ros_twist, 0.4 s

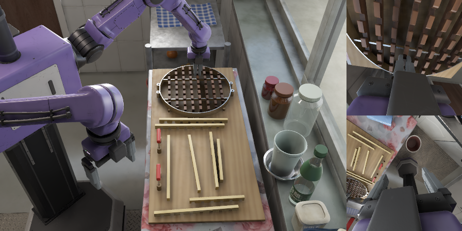R 538 -17 391, 0 0 -100, 0 -100 0, 94. L 195 708 48, -1 0 -100, -72 -70 1, 9. Base. Camera 971 -264 1074, -48 50 -73, 73 68 -1

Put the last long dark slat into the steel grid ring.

right_twist: {linear: {x: 0.000, y: 0.000, z: 0.000}, angular: {x: 0.00, y: 0.00, z: 0.00}}
right_gripper: {position: 0.094}
left_twist: {linear: {x: 0.000, y: 0.000, z: -0.001}, angular: {x: 0.00, y: 0.00, z: 0.00}}
left_gripper: {position: 0.024}
cmd_vel: {linear: {x: 0.000, y: 0.000}, angular: {z: 0.000}}
